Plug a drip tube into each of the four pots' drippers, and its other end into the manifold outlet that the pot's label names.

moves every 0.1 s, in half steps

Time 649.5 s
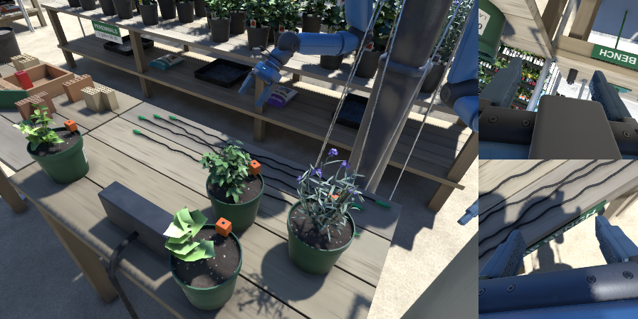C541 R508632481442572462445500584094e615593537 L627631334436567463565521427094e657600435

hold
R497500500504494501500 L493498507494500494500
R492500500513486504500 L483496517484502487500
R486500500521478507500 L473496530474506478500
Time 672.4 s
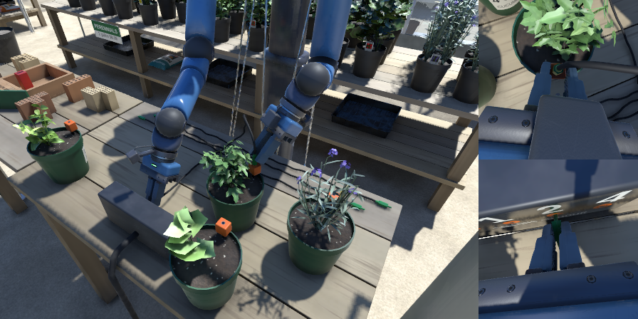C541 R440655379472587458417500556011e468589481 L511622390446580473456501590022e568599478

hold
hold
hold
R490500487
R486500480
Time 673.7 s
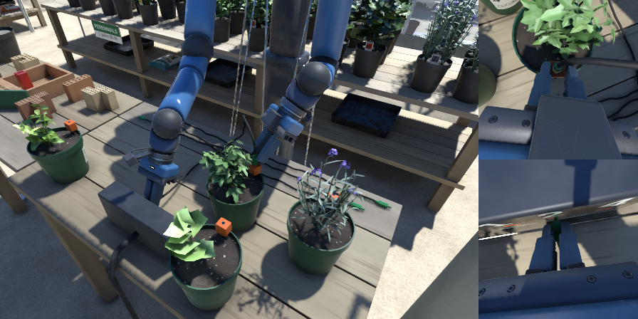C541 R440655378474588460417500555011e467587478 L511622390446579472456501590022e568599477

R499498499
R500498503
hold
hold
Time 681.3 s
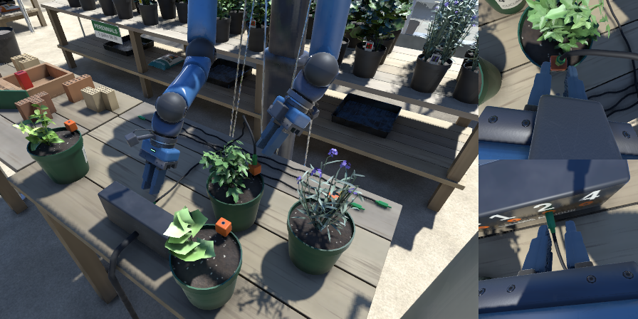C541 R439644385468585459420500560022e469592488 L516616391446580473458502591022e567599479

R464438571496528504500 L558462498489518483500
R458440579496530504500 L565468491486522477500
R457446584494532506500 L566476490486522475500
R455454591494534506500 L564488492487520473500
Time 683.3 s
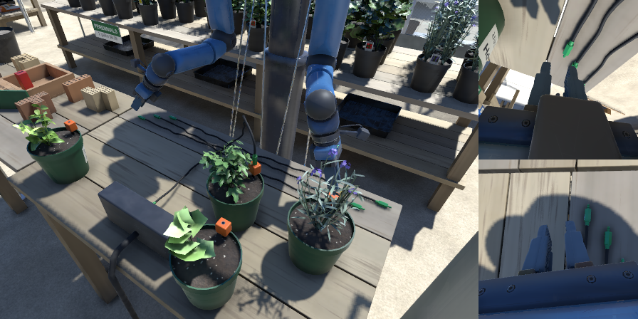C541 R403644491441577524539502592022e486598541 L567648388529591472546512588022e568599482

R489570576501528496500 L523558500505516475500
R491558561501522496500 L518546498504514482500
R495542542500516497500 L513530498504510487500
R496520521500510500500 L506514500501504493500
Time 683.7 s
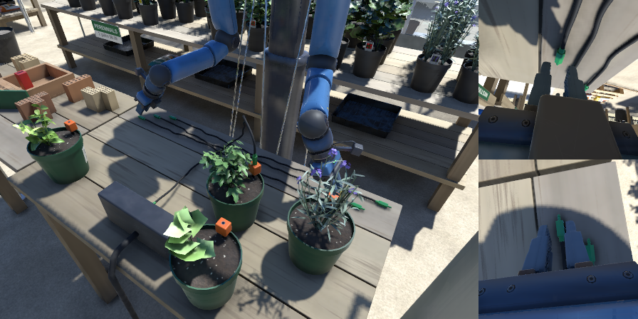C541 R401657504448579534555500584022e489598539 L571658388540587472556501583022e568599481

R499506507 L501504501
R500500500500500500500
hold
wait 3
L501498501
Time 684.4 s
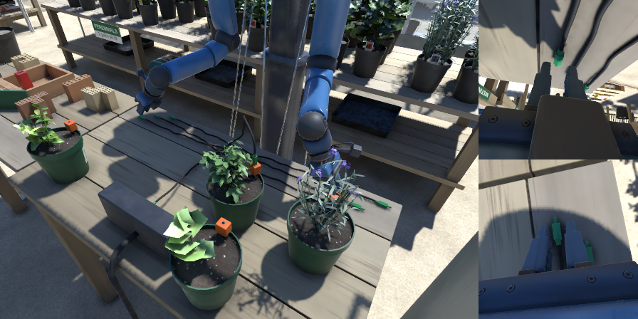C541 R401658505449579535556500583022e489598539 L571659388541587472556500583022e568599481

hold
hold
hold
R494516497 L501514499
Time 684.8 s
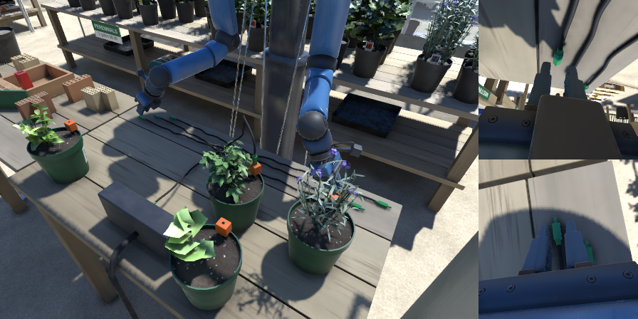C541 R401658505449579534556500583022e489598539 L571659388541587472556500583022e568599482

R490530496 L504530496
R490534499 L503534494
R494530500 L501530496
R499516501 L501516499
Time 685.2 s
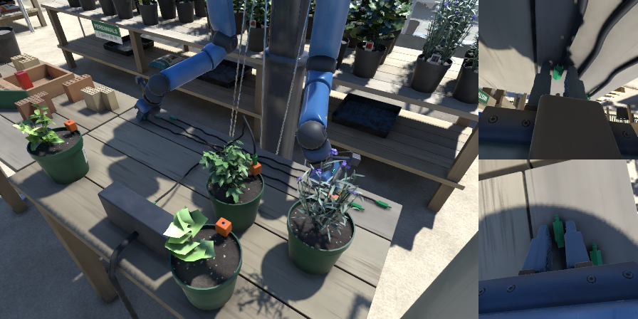C541 R399665505449579535556500583022e487599537 L572666387541587472556500583022e567599480

R501504501499500499500 L503504500
R501500501
R500500500500500500478 L500500500501500499478
R500500500
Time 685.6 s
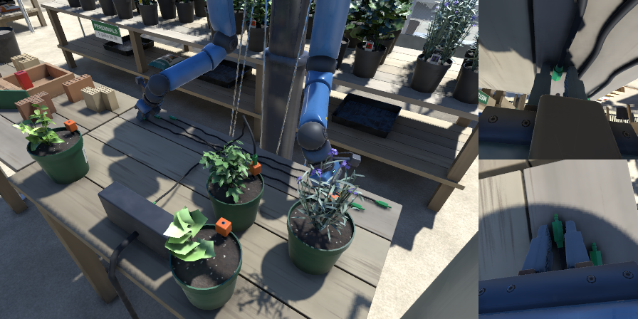C541 R399665505449579534556500583022e487599537 L572666387541587472556500583022e567599480

hold
hold
hold
hold
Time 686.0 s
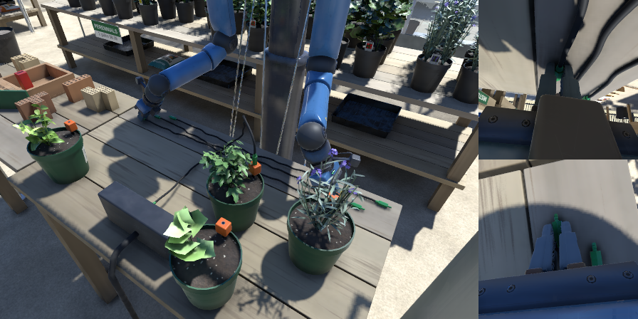C541 R399665505449579534556500583011e487599537 L572666387541587472556499583011e567599479

hold
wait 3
R506482497 L493476507
R508466491 L485448510499502499500
R506460483490506501500 L473422513496512496500
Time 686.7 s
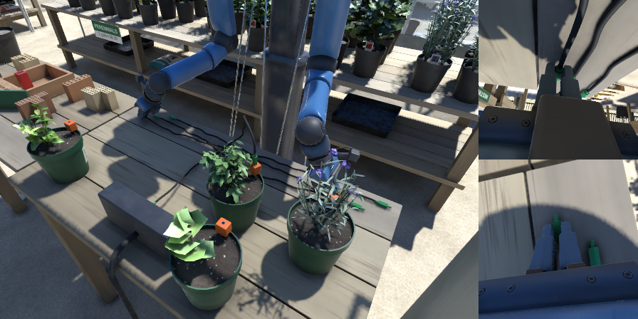C541 R400662504449579534556500583011e487598538 L570660388542586472557500582011e568599481

R498460473480512500500 L468406516494520492500
R490466468473516502500 L462398516491526489500
R483472463467518502500 L456396516491530489500
R483476461465518502500 L453396516491532489500
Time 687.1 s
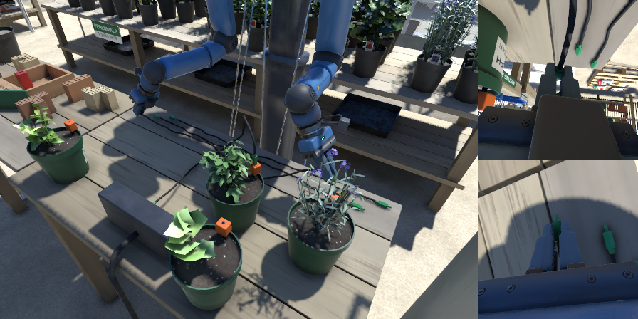C541 R399654497451584524565516574011e486599536 L562639392541581459571500570011e575597487

R483476461465520502500 L449398515491532489500
R483474461466520500500 L442404516491532489500
R481472459466520500500 L434408516493534490500
R481472459466520500500 L421414515494534492500
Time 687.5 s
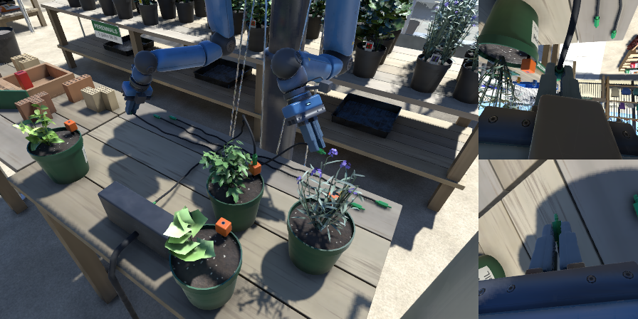C541 R395649488453588509575534557011e484599534 L549617396535575444586497551011e581597484

R481472459466518497500 L411424513496536493500
R480472461466518497500 L401438512497538494500
R480470461466520497500 L393450512500538500500
R481470459465520496500 L386462511504540504500
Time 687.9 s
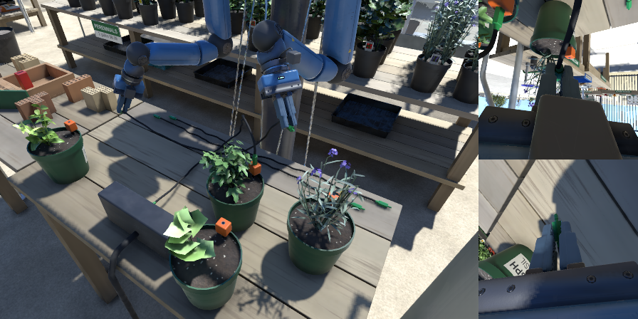C541 R391642480455589493582545535011e481600531 L529603399521573435596495526011e576599473

R481468459465520496500 L380474511509542506500
R480468461465518496500 L377488505511542506500
R480468461466518495500 L377500499516542507500
R481466459466520495500 L378512492517542506500
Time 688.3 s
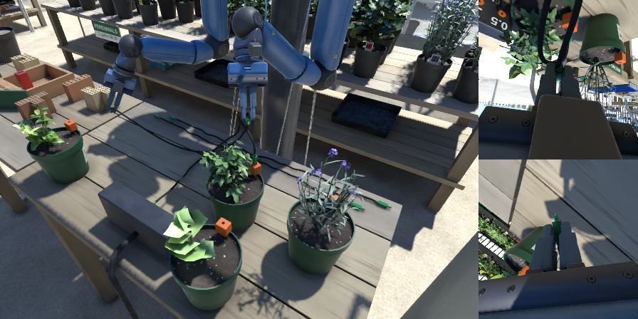C541 R386635471455586476587548510011e478600528 L503600400499579438600498495011e562600465

R481466459465520493500 L383526485520538503500
R480466461466518492500 L392540475521532498500
R478466459466516492500 L402552468520528494500
R478466459466518492500 L413564460513524493500
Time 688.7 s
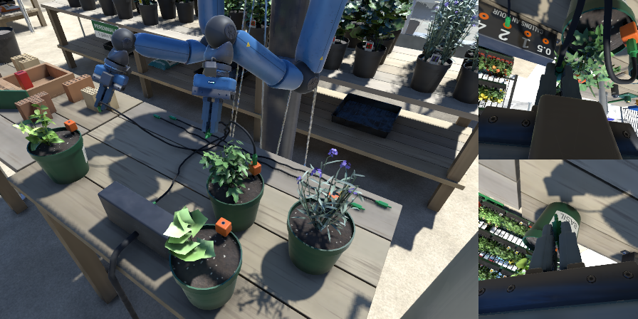C541 R382628462456580460589542485011e474600525 L479608396487587452596499471011e547598456

R478466459466518492500 L425574454507520493500
R478468459466518489500 L435580452503518494500
R477468458466516489500 L443586452499518496500
R476470456467516488500 L450592451494518497500
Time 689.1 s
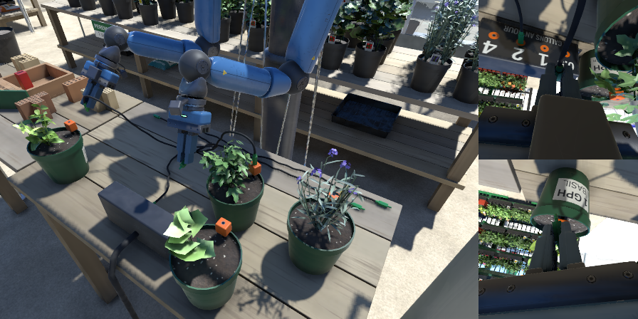C541 R377621452455572447589529464011e469600523 L464626386485589457590494457011e539596450

R473476454467516485500 L459596451491516497500
R473486454469516483500 L464598454491514497500
R471492455472516483500 L469596455491512497500
R477498463480514486500 L476580462493510499500
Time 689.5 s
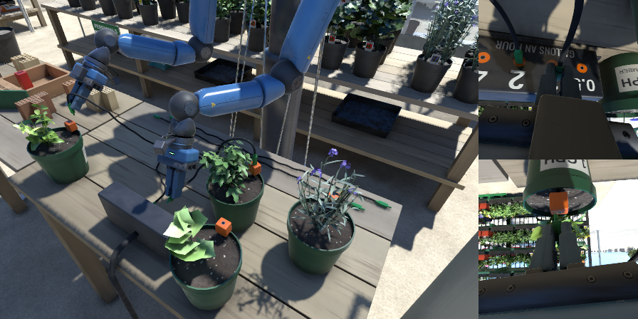C541 R370617442456563436585507448011e463599519 L456647376483587454585489448011e533593446

R484502473487508490500 L484560473494508500500
R494502486491504494500 L493532487497506500500
R500500497
hold
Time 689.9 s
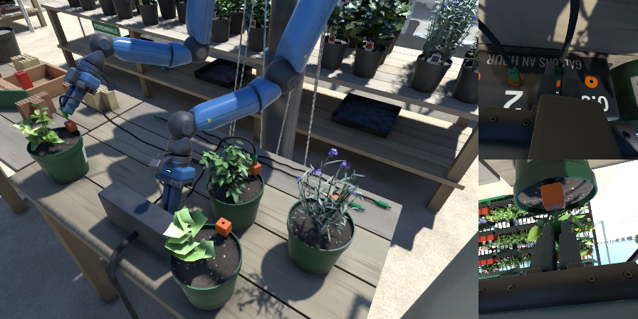C541 R368618438456561434583500444011e461599517 L454655372481586452583488445011e531591444

hold
hold
hold
hold
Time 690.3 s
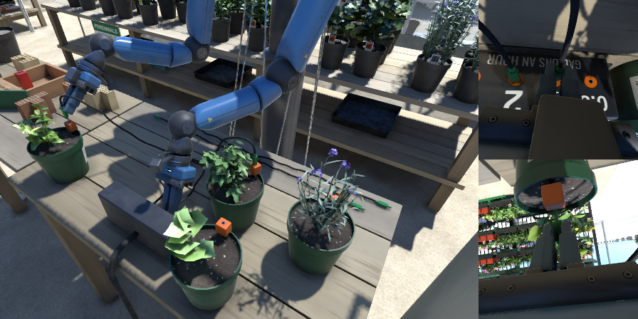C541 R368618438456561434583500445011e461599517 L454655372481586452583488445011e531591444

hold
L500500500
hold
hold
hold
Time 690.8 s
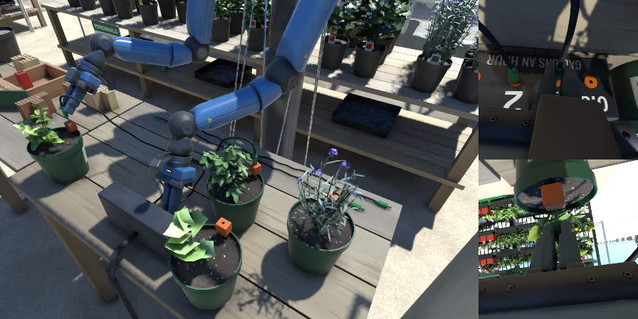C541 R368618438456561434583500445011e461599517 L454655372481586452583488445011e531591443

R500506500
R500512500
R501512501
R501508501
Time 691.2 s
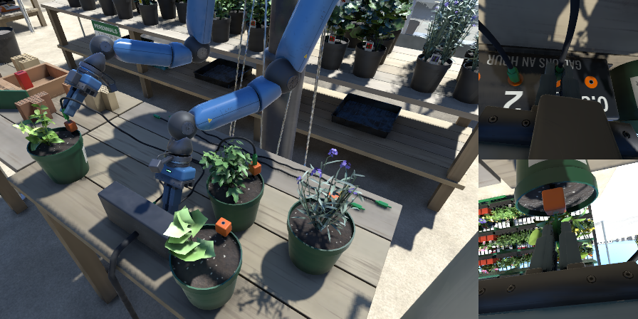C541 R368620438456561434583500445011e461599517 L454655372481586452583488445011e531591443

R501510501
R500510500
R500510500
hold
